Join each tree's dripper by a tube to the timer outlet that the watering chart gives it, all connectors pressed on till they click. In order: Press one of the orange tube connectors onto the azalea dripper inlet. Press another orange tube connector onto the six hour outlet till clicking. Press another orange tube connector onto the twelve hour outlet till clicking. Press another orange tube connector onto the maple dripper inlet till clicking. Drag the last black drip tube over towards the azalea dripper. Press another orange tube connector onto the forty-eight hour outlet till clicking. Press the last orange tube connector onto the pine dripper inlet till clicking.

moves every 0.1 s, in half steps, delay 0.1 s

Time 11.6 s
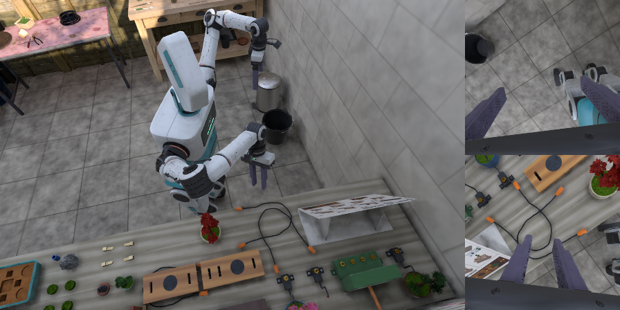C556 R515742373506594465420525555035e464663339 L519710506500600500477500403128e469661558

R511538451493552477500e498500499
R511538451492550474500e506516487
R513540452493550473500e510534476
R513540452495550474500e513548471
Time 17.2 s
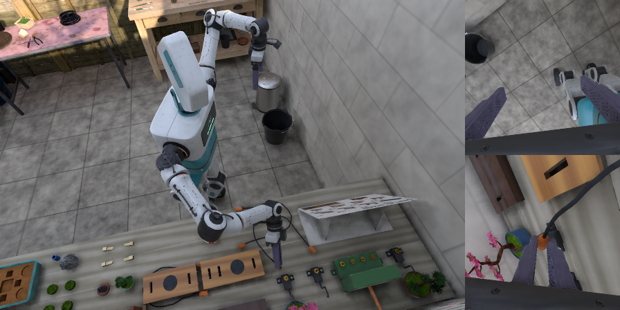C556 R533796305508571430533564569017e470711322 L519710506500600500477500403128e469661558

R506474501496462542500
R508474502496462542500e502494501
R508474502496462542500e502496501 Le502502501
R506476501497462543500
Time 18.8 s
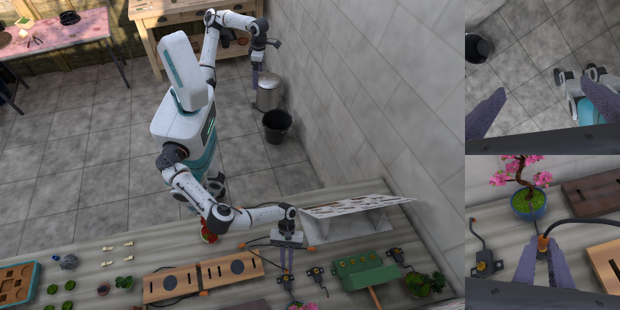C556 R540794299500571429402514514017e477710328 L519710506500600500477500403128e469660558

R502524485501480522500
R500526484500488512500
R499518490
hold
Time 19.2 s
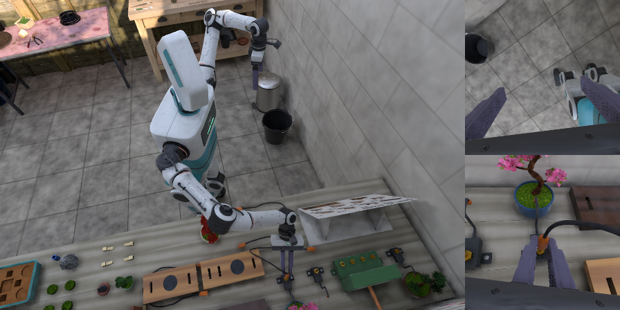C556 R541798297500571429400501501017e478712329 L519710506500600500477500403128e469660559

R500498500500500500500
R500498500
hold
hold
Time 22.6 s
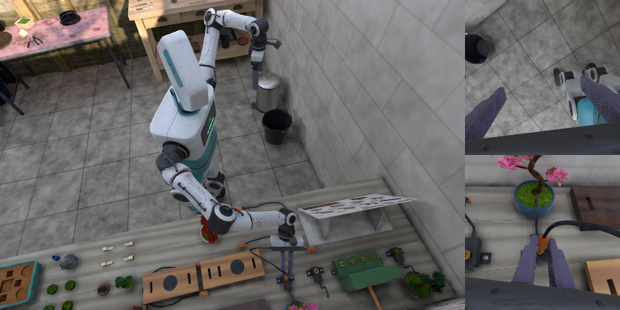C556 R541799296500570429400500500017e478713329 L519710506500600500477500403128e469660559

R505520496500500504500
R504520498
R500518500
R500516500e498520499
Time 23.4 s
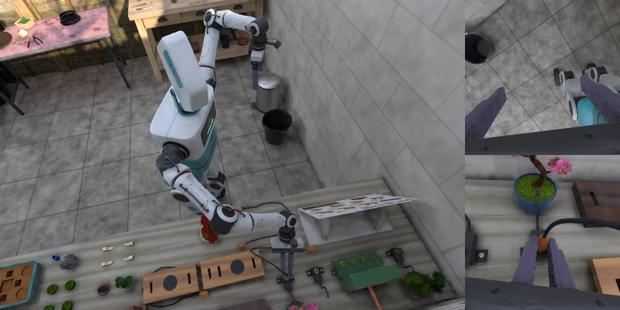C556 R541805296499570429400499500017e480719330 L519710506500600500477500403128e469661558

R500530493506498501500
hold
hold
R500516496503500499500
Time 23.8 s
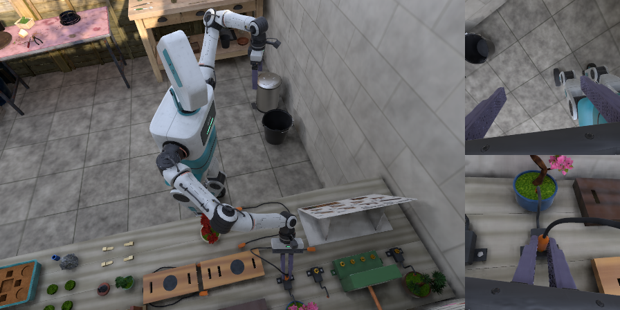C556 R541806296498571429400498500017e480720331 L519710506500600500477500403128e469661558

R499508497500500500500
R501502498
R500498500500498500500
hold
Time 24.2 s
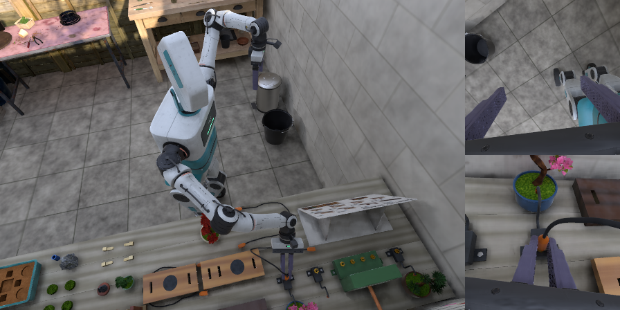C556 R541806296498570429400498501017e480719331 L519710506500600500477500403128e469661558

hold
hold
R500498500499502502517
hold
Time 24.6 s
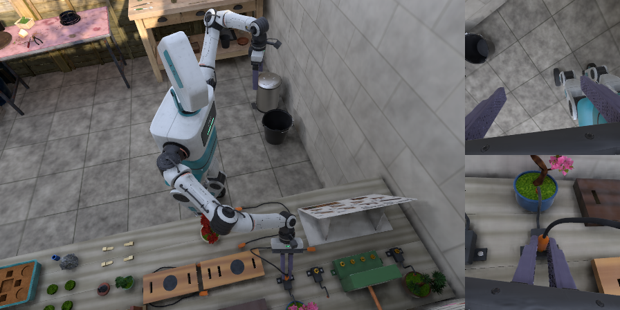C556 R541806296499570429400498500017e479719330 L519710506500600500477500403128e469661558

hold
hold
hold
hold
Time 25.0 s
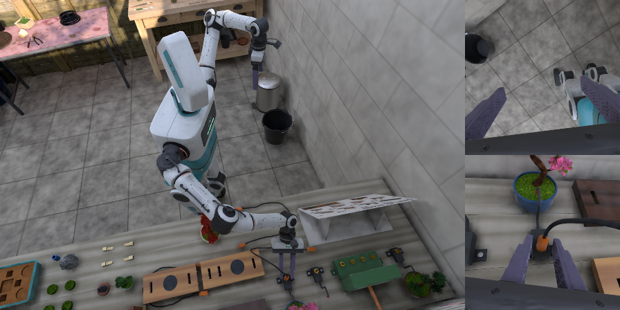C556 R541806296498570429400498501034e480719331 L519710506500600500477500403128e469661558

R501492510
R502474527
R501462540501498498500
R502458543503498495500
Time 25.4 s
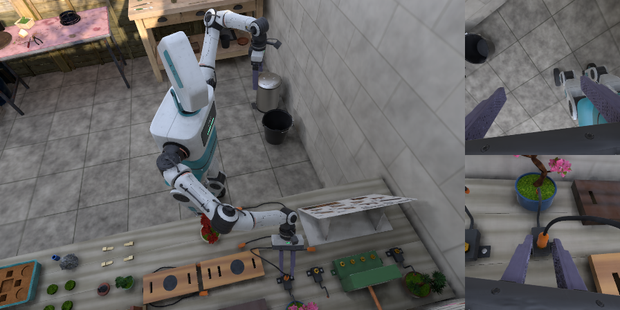C556 R542802300498570429400498500034e480718331 L519710506500600500477500403128e469661558

R505464538509498489500
R510474534519498481500
R511482532526498476500
R509484531533500476500
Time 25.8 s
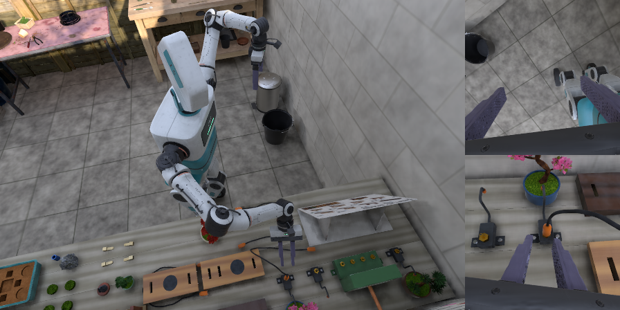C556 R543796307506575434400507499034e476712327 L519710506500600500477500403128e469661558

R509486531538502476500
R512488531542502476500
R514488532545504476500
R514488532548506478500
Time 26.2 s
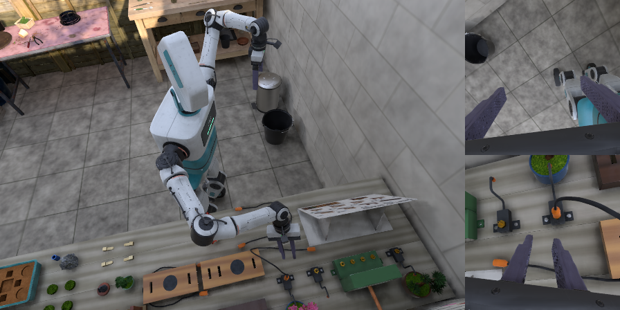C556 R545792315522589461404527505034e464709318 L519710506500600500477500403128e469661558

R515490533551508477500
R520490533555510475500
R522490534557512471500
R525490532558514470500
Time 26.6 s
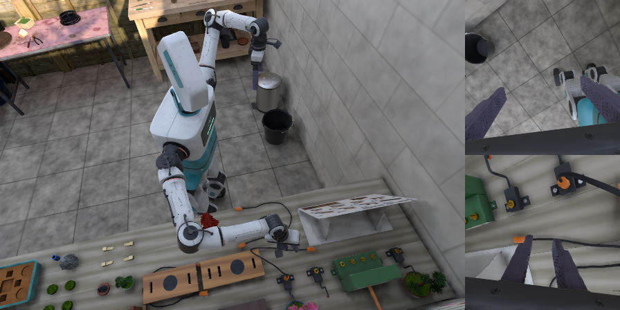C556 R549790322537593495411537525034e453711313 L519710506500600500477500403128e469661558

R527494528557516467500
R530500523557522467500
R530504520556526466500
R527508514553530467500
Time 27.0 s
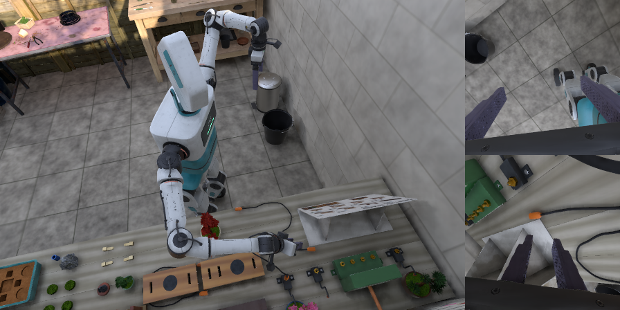C556 R555789328560576525426540555034e443717310 L519710506500600500477500403128e469661558

R525512506549534469500
R522514502546538474500
R517516499540540480500
R514520497534540486500
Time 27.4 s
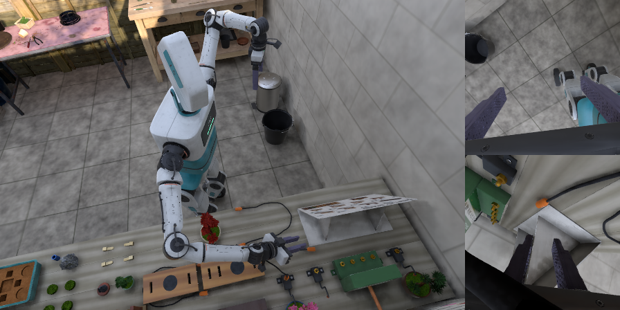C556 R560791329581551529453527584034e437727310 L519710506500600500477500403128e469661558

R510522495528538491500
R508524495524536498500
R507526497520532505500
R507526497515530509500
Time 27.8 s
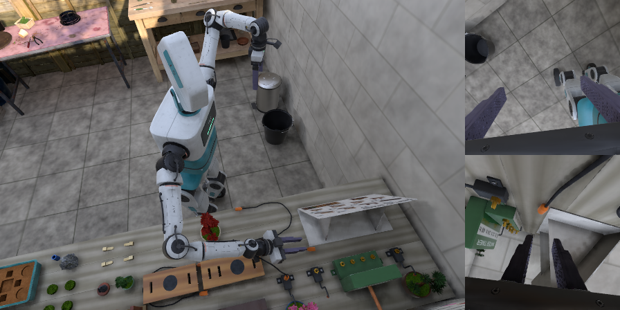C556 R562795328589543516476512596034e435734311 L519710506500600500477500403128e469661558

R503528495511526513500e533474499
R499532495509522517500e537474501
R497528498505516515500
hold
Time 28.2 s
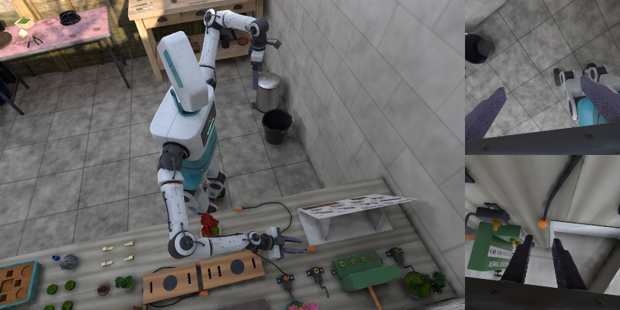C556 R563802327586551502497501600034e442728311 L519710506500600500477500403128e469661558

R498504499501502503500
hold
hold
hold
R525508501500492500495
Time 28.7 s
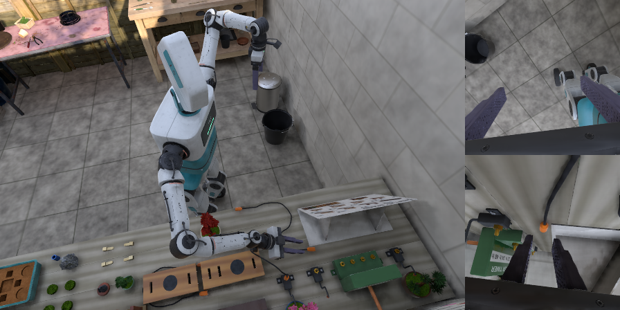C556 R562803327585553500499500600034e444727311 L519710506500600500477500403128e469661558

R547520500500486500500
R556534501500484500500
R551542500500486500500
R535540500
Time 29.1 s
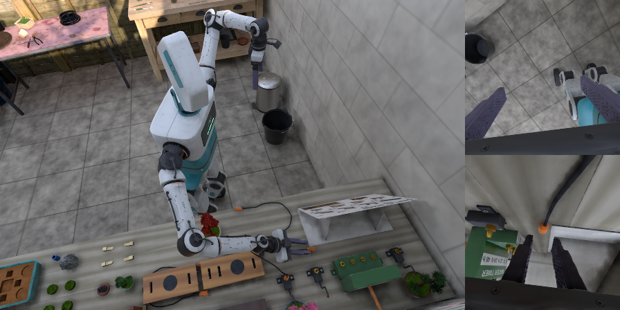C556 R571807327584553508491500600029e451731314 L519710506500600500477500403128e469661558

R519534500500498500471
R507518500
R501510498
hold
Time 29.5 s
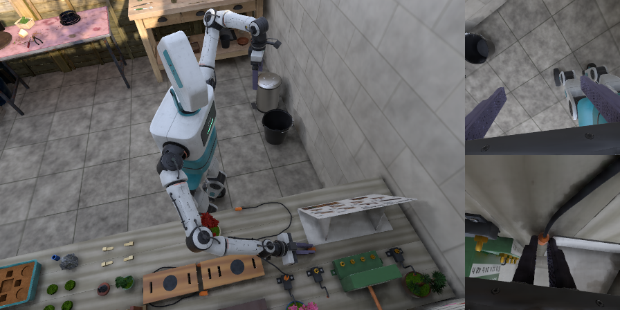C556 R576813327584553511487500599017e456738319 L519710506500600500477500403128e469661558

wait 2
R501508498
R501494498
R501480498503504502500
R501468498512510503500
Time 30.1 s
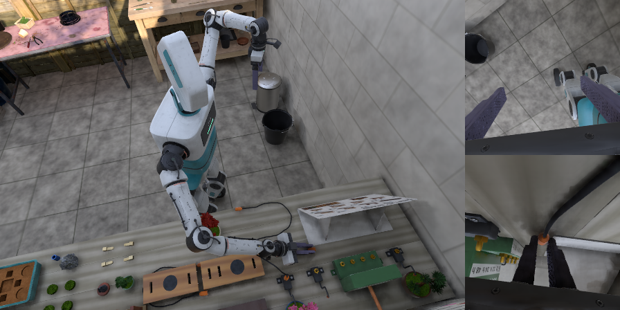C556 R576813327584553511487500599017e456737318 L519710506500600500477500403128e469661558

R499470497522516506500
R498476496532524510500
R499480495538530511500
R500480496540534510500
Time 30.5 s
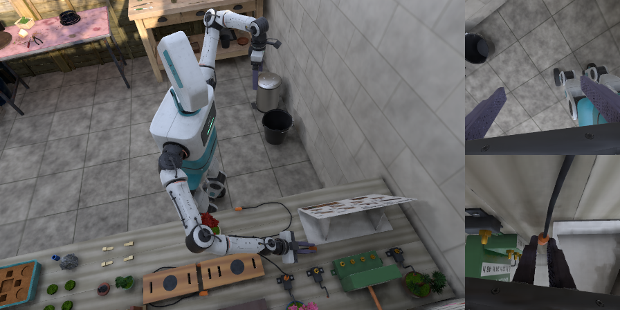C556 R576807326583555509500484599017e458728316 L519710506500600500477500403128e469661558

R499480497542534511500
R499480495542536511500
R500480493542538511500
R500480496540538510500
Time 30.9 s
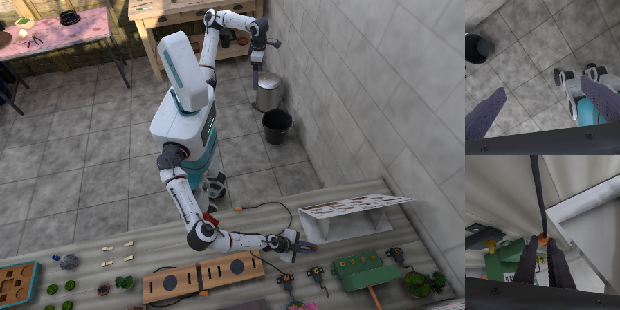C556 R576802325580560506527455585017e461718317 L519710506500600500477500403128e469661558

R499480495540538510500
R500482493540538510500
R500480493540540508500
R501480491540542508500
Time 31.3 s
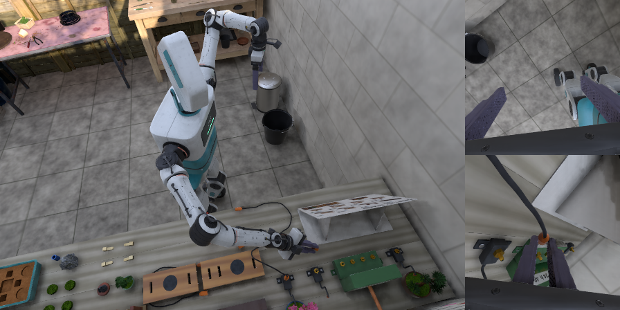C556 R576799324577564503550438560017e465708319 L519710506500600500477500403128e469661558

R498482492539542509500e518462516
R501480491537542508500e510472511
R499482490536542506500e501484503
R499482490536542506500e488500493
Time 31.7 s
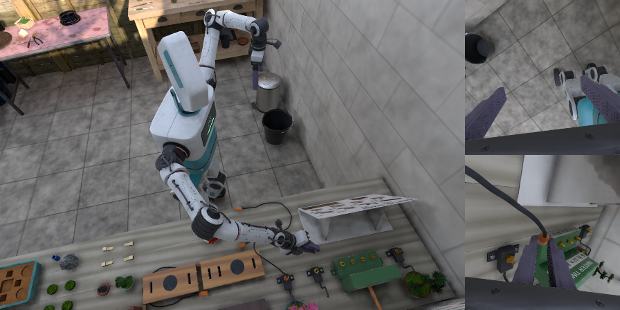C556 R576794322572569498569429516017e468701321 L519710506500600500477500403128e469661558

R499482490538544507500e482522484
R499484490536544506500e476534481
R500482488536544503500e477530484
R500480484536546503500e489522491
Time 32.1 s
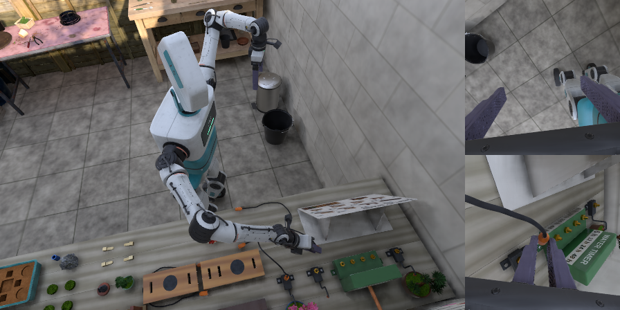C556 R576790320568574495570434473017e464704319 L519710506500600500477500403128e469661558

R500482484536546503500
R499482486533546504500
R499482486531546502500
R501482487531548502500
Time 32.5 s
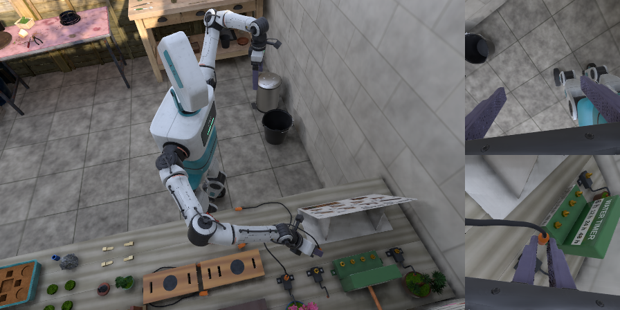C556 R576786316563577492555448435017e463706318 L519710506500600500477500403128e469661558

R501484487531548502500
R499484486529548501500
R500484484531548500500e512488507
R500484484529550499500
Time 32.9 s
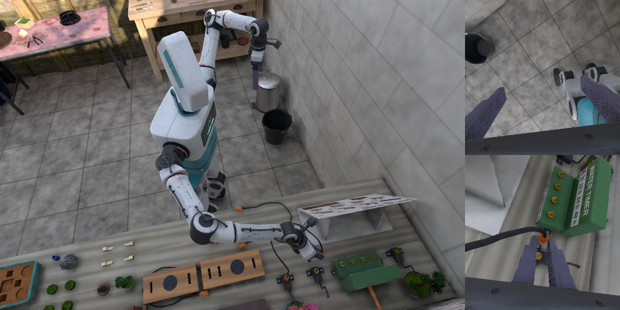C556 R576783314559580489531465412017e465705319 L519710506500600500477500403128e469661558

R500484484528550500500
R499488483525548501500
R500488484523544500500
R501488487520538498500
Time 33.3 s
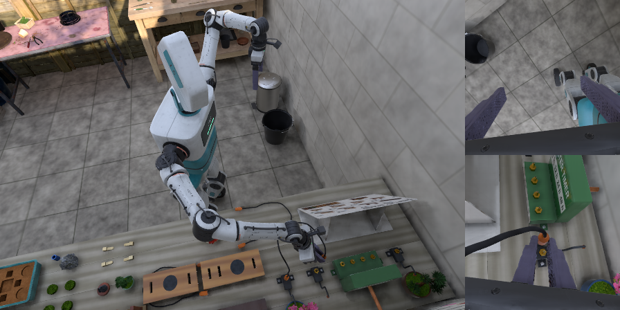C556 R576779310554583485495486401017e467703320 L519710506500600500477500403128e469661558

R499492490515530498500
R500496493508516498500
hold
R500500500
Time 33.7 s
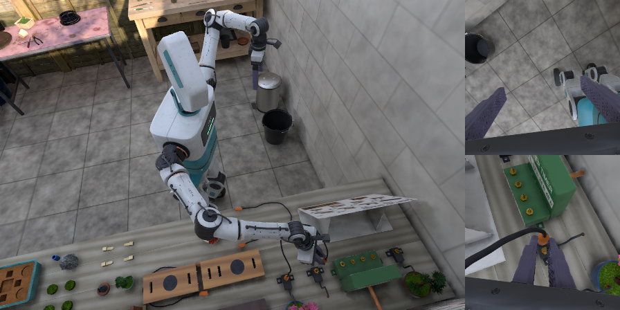C556 R576777307551585483469500405017e468703321 L519710506500600500477500403128e469661558

hold
B501500500
B508500502
B521500507
B535500512
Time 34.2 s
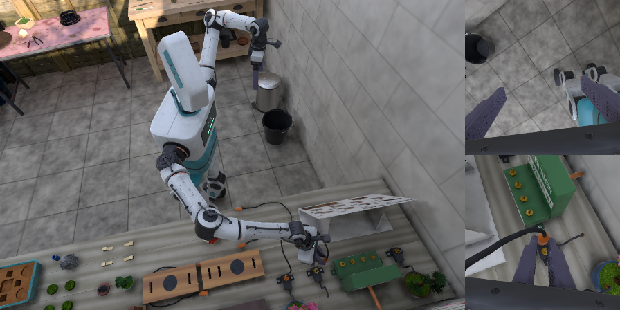C556 R576777307551585483469500405017e470703321 L519710506500600500477500403128e470661558

B547501515
B555501517
B559501518
B557501518
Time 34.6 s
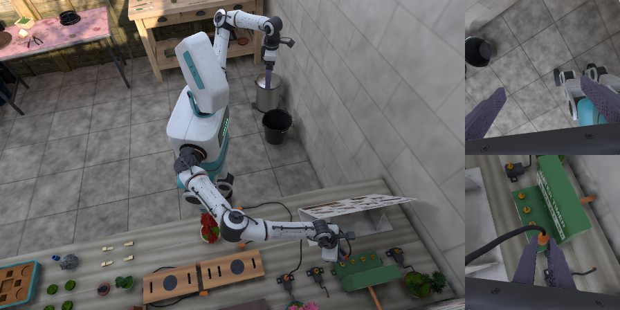C556 R601777310551585486474500404017e494703319 L536710506500600500482500402128e484661556

B551501516
B542500514
B530500510
B515500505
